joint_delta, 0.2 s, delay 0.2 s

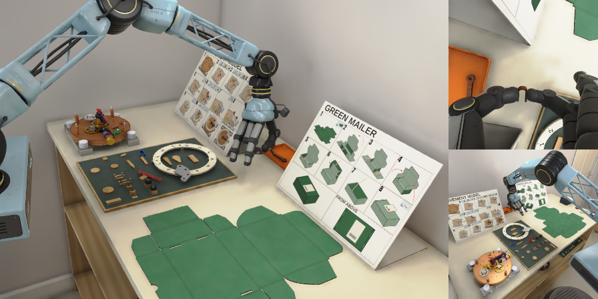R joints -39 60 -38 69 22 64 158, 851 203 78, -1 -24 -97, -89 -43 11, 10, tips 0 -19 158, 30 97 176, 0 15 160, -30 97 176. Torso joints 524. Base. Camera 290 -1028 804, 29 83 -47, 95 -31 5

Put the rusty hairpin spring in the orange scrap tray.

R569596512282509594529490t500506497i500500500m500491495r500500500 B500500500
